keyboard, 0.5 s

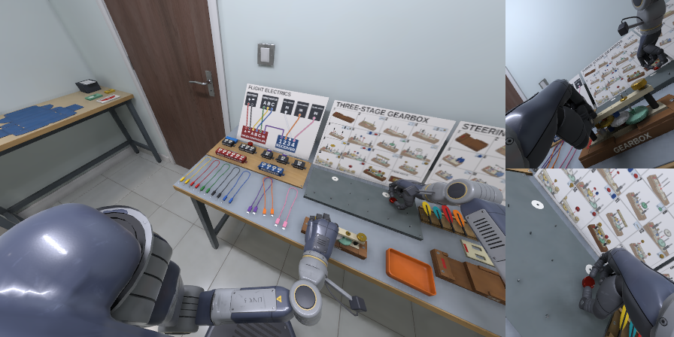R 535 541 370, 0 100 3, 10 -3 99, 10, tips 18 29 107, 18 63 108, 6 44 64, -9 40 57, -21 41 52. L 231 502 255, 35 63 69, -28 77 -57, 0, tips 21 -44 80, 18 -46 124, 6 -43 74, -10 -40 66, -22 -38 60. Base. Camera 574, 0 70 71, 100 0 0

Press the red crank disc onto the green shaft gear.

R> a23 r32 s14 q2 x10 ring -1 2 -2 little -1 2 -1
